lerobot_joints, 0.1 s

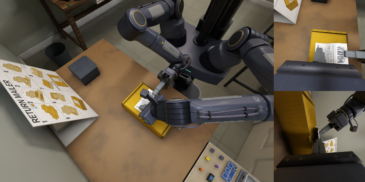R joints -11 78 32 125 -161 114 47, 457 31 92, 100 4 -7, 7 0 100, 0. L joints 27 63 62 83 -46 58 -51, 550 34 87, 2 -57 -82, -100 -4 0, 0. Torso joints 516. Base. Camera 713 164 643, -33 -33 -88, -68 74 -2
{"right_j1.pos": -10.8, "right_j2.pos": 77.7, "right_j3.pos": 32.1, "right_j4.pos": 124.8, "right_j5.pos": -161.0, "right_j6.pos": 114.5, "right_j7.pos": 47.0, "right_grip.pos": 0, "left_j1.pos": 27.4, "left_j2.pos": 63.4, "left_j3.pos": 61.7, "left_j4.pos": 82.9, "left_j5.pos": -45.9, "left_j6.pos": 57.9, "left_j7.pos": -50.9, "left_grip.pos": 0, "t1.pos": 515.5, "forward.pos": 0.0, "left.pos": 0.0, "turn_left.pos": 0.0}

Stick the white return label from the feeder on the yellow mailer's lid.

{"right_j1.pos": -11.9, "right_j2.pos": 76.8, "right_j3.pos": 31.4, "right_j4.pos": 125.0, "right_j5.pos": -159.7, "right_j6.pos": 113.9, "right_j7.pos": 48.2, "right_grip.pos": 13, "left_j1.pos": 27.3, "left_j2.pos": 64.1, "left_j3.pos": 61.2, "left_j4.pos": 82.7, "left_j5.pos": -46.3, "left_j6.pos": 57.5, "left_j7.pos": -51.1, "left_grip.pos": 0, "t1.pos": 516.0, "forward.pos": 0.0, "left.pos": 0.0, "turn_left.pos": 0.0}
